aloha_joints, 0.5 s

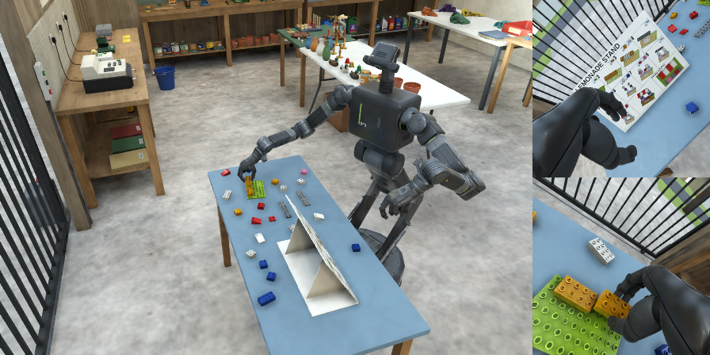R joints 16 39 -12 88 17 -68 42, 498 -435 53, 0 1 -100, 86 -51 -1, 25, tips 16 26 124, 24 66 125, 6 66 125, -10 43 56, -22 42 51. L joints 24 63 7 102 83 -90 -21, 423 423 313, 0 0 -100, -82 57 0, 47, tips 15 -15 124, 24 -78 125, 7 -77 125, -10 -40 66, -21 -39 59. Torso joints 335. Base. Camera 1476 1058 1260, -49 -67 -56, -79 61 -3
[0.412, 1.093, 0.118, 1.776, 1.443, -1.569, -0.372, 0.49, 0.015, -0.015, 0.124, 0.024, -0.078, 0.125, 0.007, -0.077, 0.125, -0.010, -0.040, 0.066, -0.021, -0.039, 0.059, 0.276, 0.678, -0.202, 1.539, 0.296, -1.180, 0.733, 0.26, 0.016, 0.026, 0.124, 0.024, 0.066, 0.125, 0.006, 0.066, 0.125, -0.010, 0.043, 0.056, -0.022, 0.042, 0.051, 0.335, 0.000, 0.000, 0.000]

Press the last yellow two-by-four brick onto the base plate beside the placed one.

[0.412, 1.093, 0.119, 1.776, 1.443, -1.569, -0.372, 0.49, 0.015, -0.015, 0.124, 0.024, -0.077, 0.125, 0.006, -0.077, 0.125, -0.010, -0.040, 0.066, -0.021, -0.039, 0.059, 0.253, 0.658, -0.212, 1.507, 0.262, -1.118, 0.740, 0.11, 0.020, 0.059, 0.111, 0.022, 0.049, 0.119, 0.005, 0.050, 0.118, -0.010, 0.043, 0.056, -0.021, 0.041, 0.051, 0.335, 0.000, 0.000, 0.001]
